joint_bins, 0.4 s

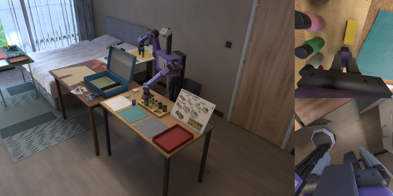R joints 167 -18 -74 136 40 -69 -66, 178 -485 1111, 0 0 -100, 0 -100 0, 94. L joints 126 41 20 101 -50 -53 -30, 493 320 870, 0 0 -100, 97 24 0, 20. Torso joints 779. Base. Camera 1431 2230 2207, -38 -77 -51, -90 44 1

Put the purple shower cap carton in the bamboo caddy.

128 128 128 128 128 128 128 255 129 128 128 129 128 128 128 124 128 128 128 128
